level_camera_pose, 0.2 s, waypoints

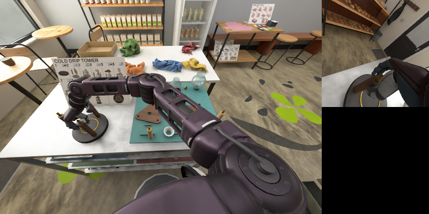R -364 440 244, 1 100 1, -86 1 -51, 30, tips 12 18 104, 20 61 105, 5 61 105, -8 33 52, -18 33 47. Base. Head -28 52. Camera 1397, 0 78 62, 100 0 0
R409610311501600501414501449030t500500500i500500500m500500500r500500500l500500500 B500500500 E500500

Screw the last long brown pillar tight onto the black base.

R409610311501600500436501423022t501504500i500496500m500496500r499500502l500500503
